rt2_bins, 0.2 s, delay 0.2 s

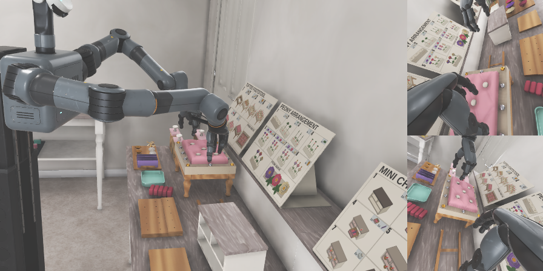R 651 12 278, -1 0 -100, 23 97 0, 76, tips 17 1 124, 28 93 125, 6 93 125, -13 40 66. L 522 324 261, -7 14 -99, -83 54 13, 40, tips 17 -8 124, 27 -86 125, 6 -44 75, -13 -40 66. Base. Camera 677 -1238 759, -5 95 -32, 99 8 8

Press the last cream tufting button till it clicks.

0 128 128 128 128 128 128 52 128 128 128 128 128 128 128 128 128 128 128 128 124 132 131 128 128 128 151 128 128 128 128 129 128 128 128 128 128 128 128 128 128 128
